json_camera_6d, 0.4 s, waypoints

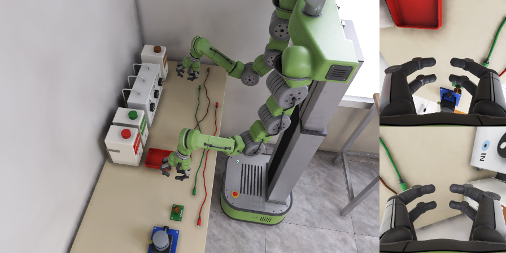R -26 -290 1679, -32 49 81, -93 -32 -17, 24, tips 18 -20 131, 18 20 130, -18 20 130, -18 -20 130. L -76 213 1295, -31 65 69, 94 32 11, 24, tips 18 20 131, 18 -20 130, -18 -20 130, -18 20 131. Base. Camera 1242, -1 -61 -79
{"right": {"position": [-0.026, -0.290, 1.679], "rotation": [-0.179, 0.808, -0.562, -0.932, -0.322, -0.166], "gripper": 0.024, "thumb": [0.018, -0.020, 0.131], "index": [0.018, 0.020, 0.130], "middle": [-0.018, 0.020, 0.130], "ring": [-0.018, -0.020, 0.130]}, "left": {"position": [-0.076, 0.213, 1.295], "rotation": [0.147, -0.684, 0.714, 0.940, 0.322, 0.115], "gripper": 0.024, "thumb": [0.018, 0.020, 0.131], "index": [0.018, -0.020, 0.130], "middle": [-0.018, -0.020, 0.130], "ring": [-0.018, 0.020, 0.131]}, "base": [0.000, 0.000, 0.000]}

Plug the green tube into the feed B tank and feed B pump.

{"right": {"position": [0.057, -0.229, 1.710], "rotation": [-0.098, 0.805, -0.585, -0.995, -0.077, 0.060], "gripper": 0.024, "thumb": [0.018, -0.020, 0.130], "index": [0.018, 0.020, 0.131], "middle": [-0.018, 0.020, 0.131], "ring": [-0.018, -0.021, 0.130]}, "left": {"position": [0.021, 0.267, 1.326], "rotation": [0.128, -0.770, 0.626, 0.992, 0.100, -0.080], "gripper": 0.024, "thumb": [0.018, 0.020, 0.131], "index": [0.018, -0.020, 0.130], "middle": [-0.018, -0.020, 0.130], "ring": [-0.018, 0.020, 0.130]}, "base": [0.000, 0.000, 0.000]}
